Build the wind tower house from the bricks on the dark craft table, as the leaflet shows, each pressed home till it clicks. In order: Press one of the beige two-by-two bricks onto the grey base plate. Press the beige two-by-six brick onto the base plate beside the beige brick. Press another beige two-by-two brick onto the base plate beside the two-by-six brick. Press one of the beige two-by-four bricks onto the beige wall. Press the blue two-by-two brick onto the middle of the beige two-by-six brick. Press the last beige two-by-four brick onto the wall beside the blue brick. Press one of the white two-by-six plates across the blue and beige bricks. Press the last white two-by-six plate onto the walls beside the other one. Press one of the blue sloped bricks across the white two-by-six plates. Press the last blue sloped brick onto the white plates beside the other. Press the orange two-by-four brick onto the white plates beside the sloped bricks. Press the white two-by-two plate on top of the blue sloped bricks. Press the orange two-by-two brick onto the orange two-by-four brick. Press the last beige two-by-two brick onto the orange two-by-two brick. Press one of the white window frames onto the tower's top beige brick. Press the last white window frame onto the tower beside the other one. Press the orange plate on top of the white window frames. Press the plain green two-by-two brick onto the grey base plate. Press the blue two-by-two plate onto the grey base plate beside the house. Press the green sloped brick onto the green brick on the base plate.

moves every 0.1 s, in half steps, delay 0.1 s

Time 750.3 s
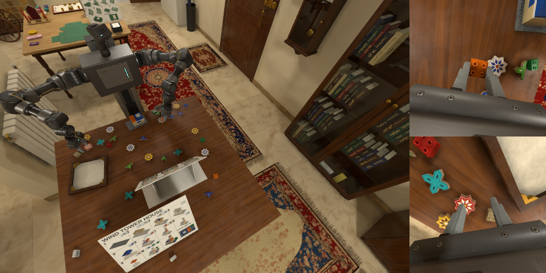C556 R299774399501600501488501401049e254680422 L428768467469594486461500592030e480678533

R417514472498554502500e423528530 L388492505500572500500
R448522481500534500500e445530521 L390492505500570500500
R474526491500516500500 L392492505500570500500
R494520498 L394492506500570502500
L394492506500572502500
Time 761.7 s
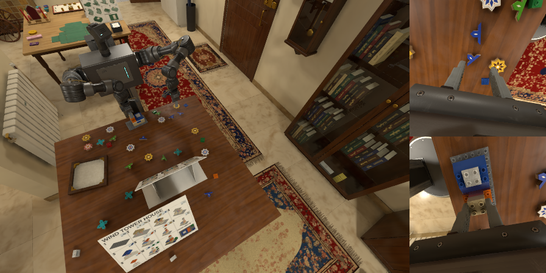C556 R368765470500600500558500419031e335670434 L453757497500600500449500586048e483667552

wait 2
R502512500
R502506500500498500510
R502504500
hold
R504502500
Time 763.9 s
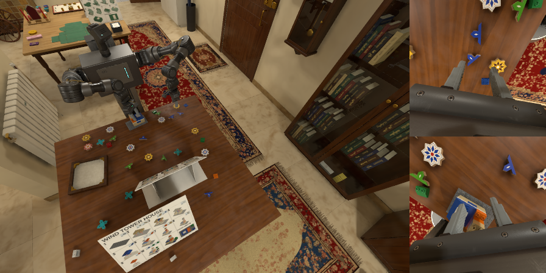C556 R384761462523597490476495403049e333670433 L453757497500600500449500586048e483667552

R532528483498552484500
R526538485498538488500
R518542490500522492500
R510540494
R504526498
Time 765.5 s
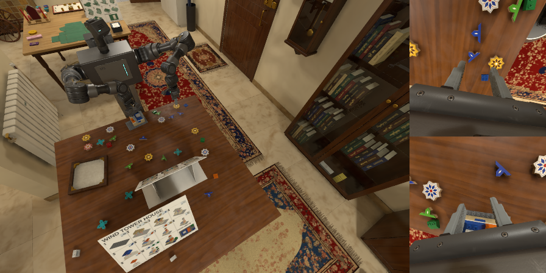C556 R390762458529594481444500417049e339670434 L453749497500600500449500586048e482659552

R502454500e461452473 L504454500e479430461
R504454500e461452473 L504454500e479430461
R502456500e461454473 L504456500e479430459
R504456500e461454473 L504456500e479432459
R504460500e461456471 L504460500e479434457
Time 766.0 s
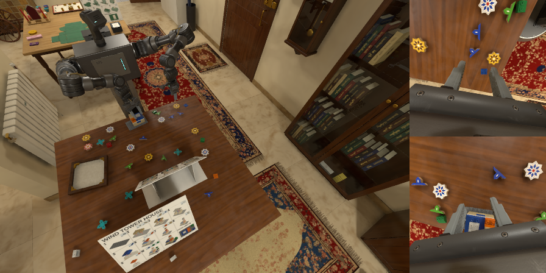C556 R390749458529594481444500417049e339658435 L453736497500600500449500586048e482647553

R504470500e463464471 L504470500e481438456
R502486500 L504486500
hold
hold
hold
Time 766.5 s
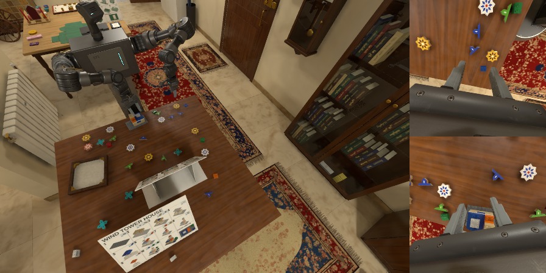C556 R390743458529594481445500417049e340651434 L453730497500600500449500586048e483639552

hold
hold
B500500496
B501500487
B502500476
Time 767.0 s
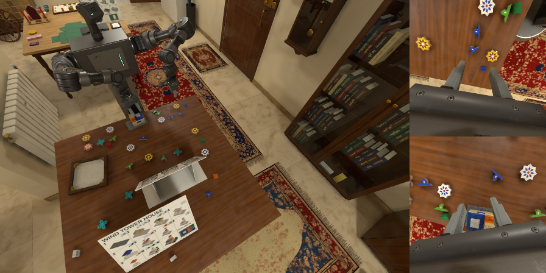C556 R389743458529594481444500417049e339651434 L453730497500600500449500586048e483639552

B502500466
R500502496 L502500496500502500500 B503500456
B504500447
L502502498 B504500440
L502504500 B504500431
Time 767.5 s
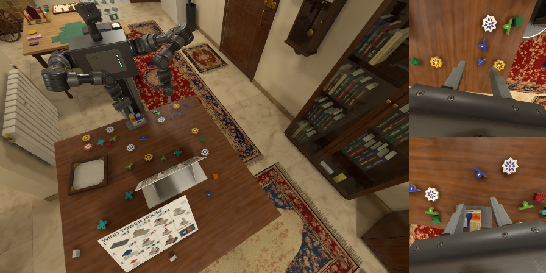C556 R376743449526594478434500425049e323651433 L444729479500600500462500592048e481639530

R496502510498500500500 B505500426
B505500423
B504499421
R504498508 B504499422
B505499421
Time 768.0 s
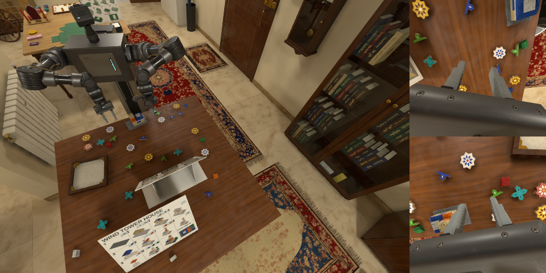C556 R346743439519594471415500447049e293649439 L419729449500600500489500599048e471639489

B506499423
B505499427
B504499431
B504499437
B504499445
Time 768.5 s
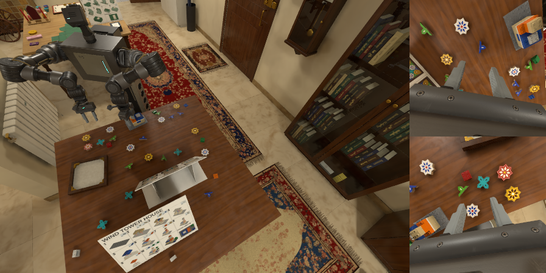C556 R317743436510594467405500470049e263649452 L390730427500600500515500599048e448639451

B503499453
B502499463
R506500502 B501499472
L508500502 B501499483
R508500500 B500499492
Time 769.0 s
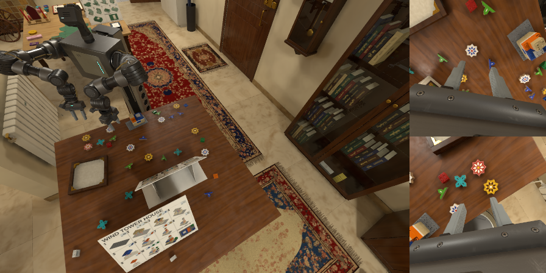C556 R296743440504594466401500488049e248649463 L366730417500600500533500594048e430639432

R508500498 B498499497
B494499494
R506500502 L508500500 B490499489
B486499483
B482499477
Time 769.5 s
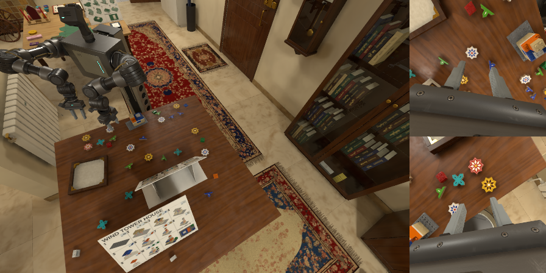C556 R295743442503594466400500490049e247649467 L365730418500600500535500594048e429639432

R502500502 L504500500 B478500471
B474500466
R504500502 B471500461
B467501456
B463502450
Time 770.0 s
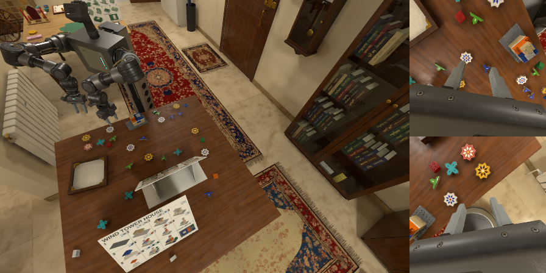C556 R292743455501594466400500497049e246649485 L361730427500600500540500591048e425639437

L504502500 B459503445
B456503445
B453503445
R506500500 B450504443
B447505439
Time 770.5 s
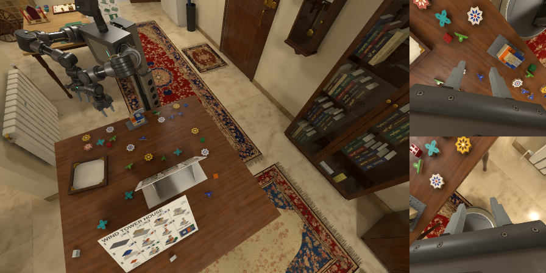C556 R286743486495594466401500514049e246649521 L349730446500600500556500583048e414639444

B443505439
B440505440
B440505438
B438506435
B435506434
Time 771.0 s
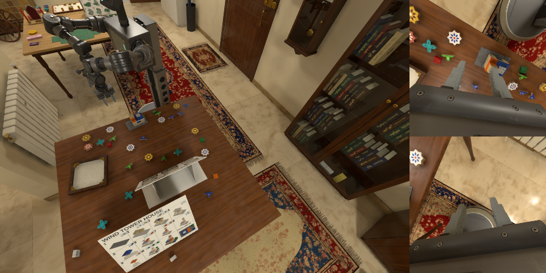C556 R290742524487594468407499536049e249651574 L342730471499600501573500569048e394637457

B433506434
L524500493 B430506435
B428506433
B428506431
R490506506 B427506428
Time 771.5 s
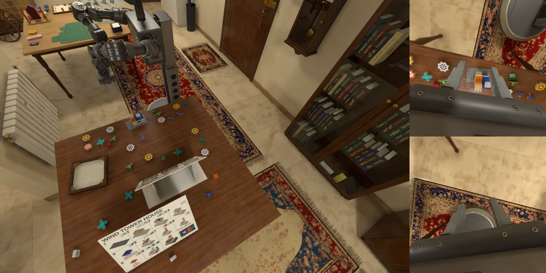C556 R302742570479594472419499559049e276651627 L338729505499600500588500547048e385637477

B426506427
B425506427
B424506427
B423506426
B424506427
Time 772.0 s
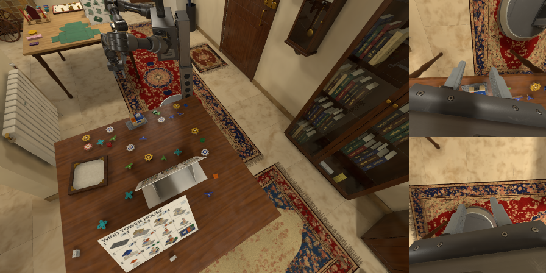C556 R328743615473594479439500579049e320651676 L344729542500600500598500520048e383637501

B424506426
B424506426
L502502498 B424506427
B425506428
B427506430
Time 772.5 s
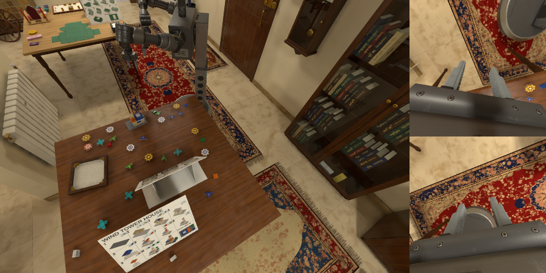C556 R367743650468594488465500594049e378651711 L362730576500600500600500491048e387637525

B427505431
B427505433
B429505433
B431505434
B433504438
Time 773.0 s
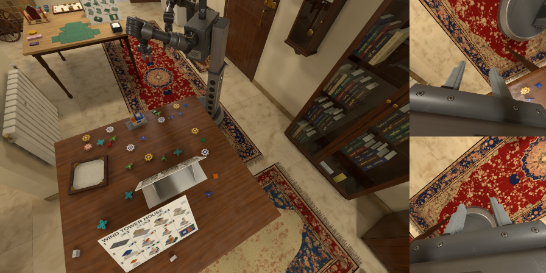C556 R413743671466594497492500600049e440651727 L388730602500600500593500464048e397637546

B435504440
B437503441
B439503443
B442503445
B445503446
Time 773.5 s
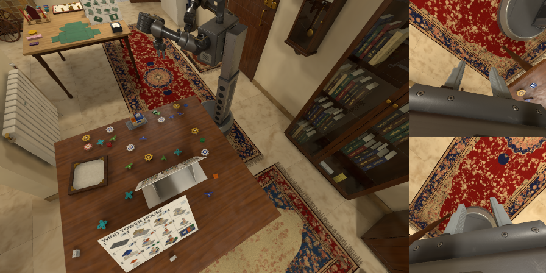C556 R457743679466594506516500599049e497651726 L416730617500600500582500442048e412637561

B447502450
B450502453
R498502498 B453502455
L500502498 B456502458
B459501462
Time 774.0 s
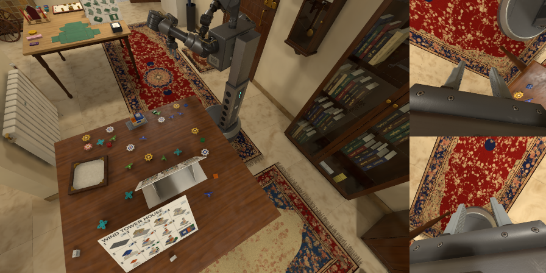C556 R494743677468594512536500593049e542651716 L441729625500600500569500427048e425637571

B463501466
L496504500 B466501468
B470501471
B473500475
R498502500 B477500479
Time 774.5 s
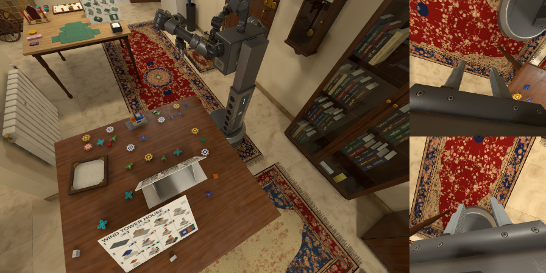C556 R518743671470594517548500588049e571651703 L458729627500600500558500418048e436637575

B481500482
B485500484
L498504500 B489500488
B492500491
B496500494
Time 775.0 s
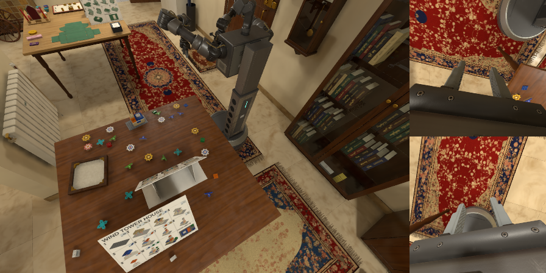C556 R529743667471594519554500584049e584651695 L467729626500600500553500415048e441637576

hold
L500502500
hold
hold
hold
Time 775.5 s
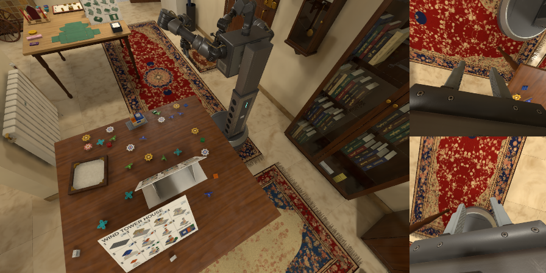C556 R530743666471594519554500584049e585651694 L468730626500600500552500415048e442637576

hold
hold
hold
B499500500
B495500500
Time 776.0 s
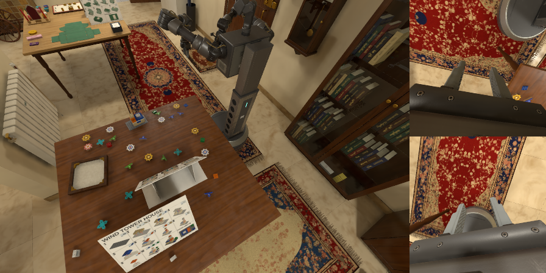C556 R530743667471594519555500584049e585651694 L468730626500600500552500415048e442637576

B490500500
B485500500
B481500500
B476500500
B472500500
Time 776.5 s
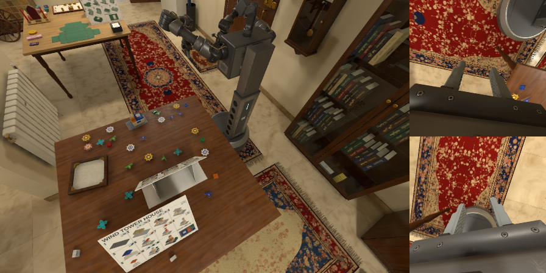C556 R534743662471594519555500584049e589651689 L471730622500600500551500414048e445637572

B468500500
B464500499
B459500498
B455500498
B451500497
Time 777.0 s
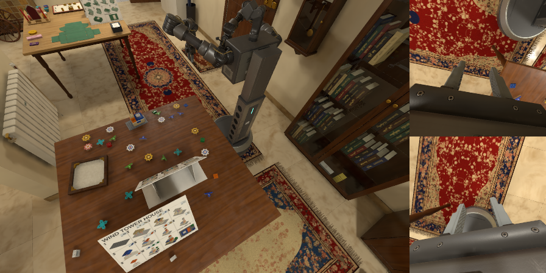C556 R543743647472594519555500583049e599651673 L481730607500600500551500414048e454637557

B447500496
B444500496
B442500496
B439500496
B436500496
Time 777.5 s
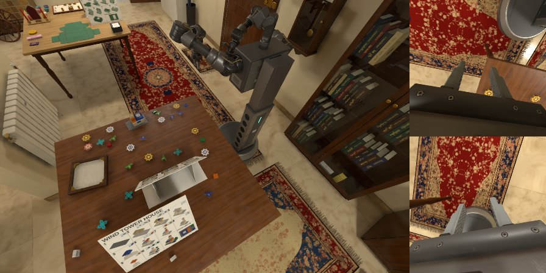C556 R557743625472594519556500583049e615651649 L494730586500600500550500413048e468637534

B433500495
B432500495
B429500495
B427500495
B426500494
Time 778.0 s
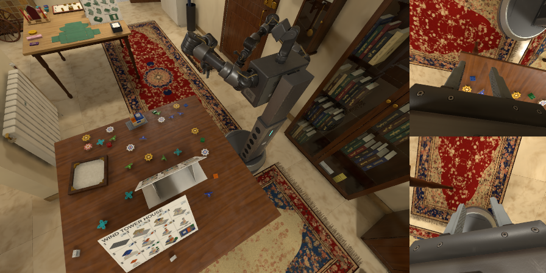C556 R579741588471593521557499582049e635652618 L516728551500600501549501413048e486638506

B426501494
B425501494
B424500496
B424500497
B424500495
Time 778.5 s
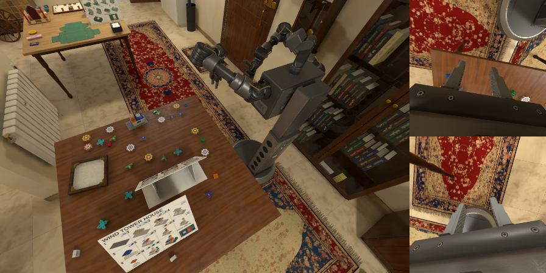C556 R598744558473594520559500580049e656651581 L534730522501600499547499412048e505637472

B424500495
B425500495
B425501493
B427500496
B429500496
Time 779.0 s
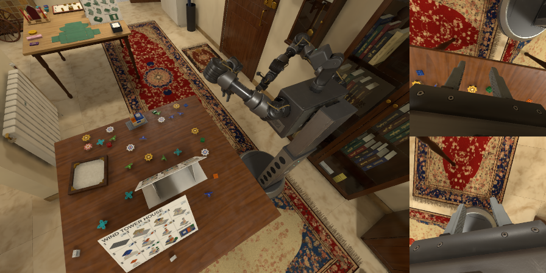C556 R617744526473594521561500580049e676651545 L551730491500600500545500411048e524637438

B432500496
B434500495
B435500496
B437501495
B440501496
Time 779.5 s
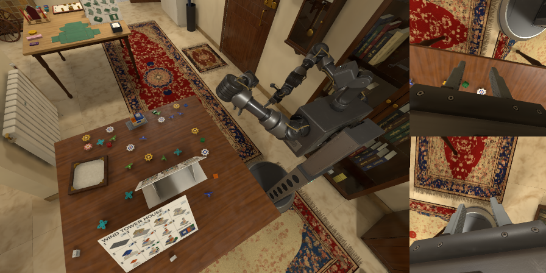C556 R636741487473594522562499579049e694649511 L570728453500600501544501410048e540636406

B445500497
B448500498
B451500497
B456500497
B459500498
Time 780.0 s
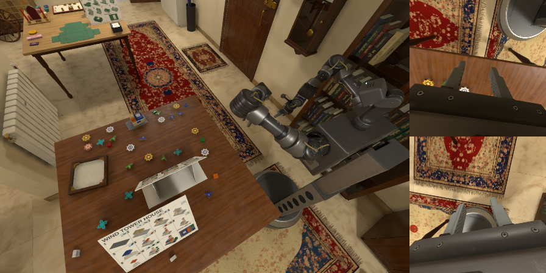C556 R650743463474594522563500577049e709651484 L584730430501600500543500410048e553637383

B463500497
B467500497
B472500498
B476500499
B480500499
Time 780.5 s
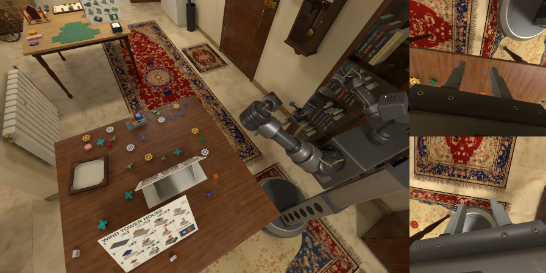C556 R660743446474594522564500577049e718651467 L593730413500600500542500409048e561637366

B485500499
B489500499
B494500499
B497500498
B496500494
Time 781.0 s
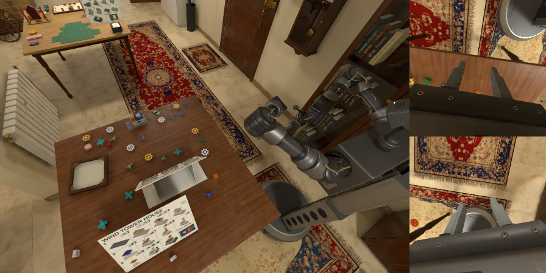C556 R663743439474594522564500577049e721651460 L596729406500600500541500409048e564637360

B492500488
B487501480
B482501473
R504500498 L504500498 B477501466
B472501461
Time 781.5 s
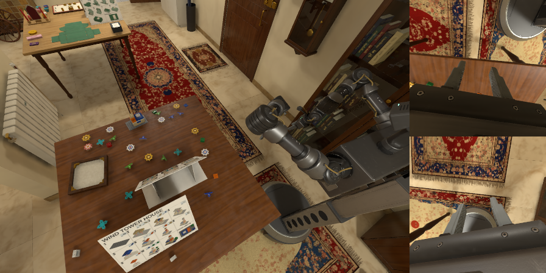C556 R671743437475594524568500573049e730651454 L602730408500600500536500407048e568637363

L502502500 B467502454
B464502448
B461502443
R502502498 B457503439
B453503433
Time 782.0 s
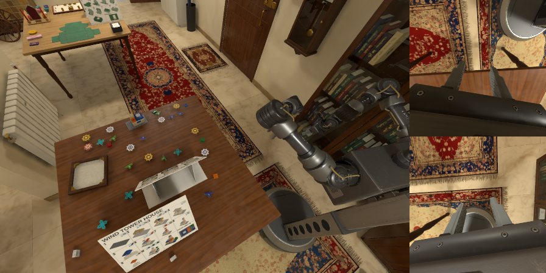C556 R696743425480594528580500560049e757651432 L623730409500600500519500402048e581637372

R502500498 L502500498 B451503430
B448504426
B446504421
B444504420
R500502498 B443504419
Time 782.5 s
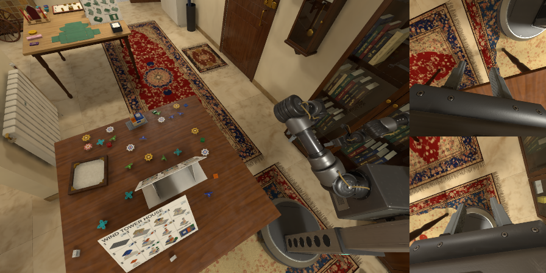C556 R728743400488594532594500535049e789651389 L654730404500600500491500400048e603637379

B442505416
B442505416
L500502500 B442505417
B442505418
B443505418
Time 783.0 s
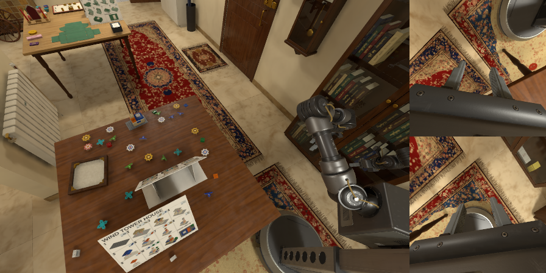C556 R755743360498594534600500505049e810651332 L686729388500600500461500408048e630637380

B444505419
B446505422
B447504426
B449504430
B453504433
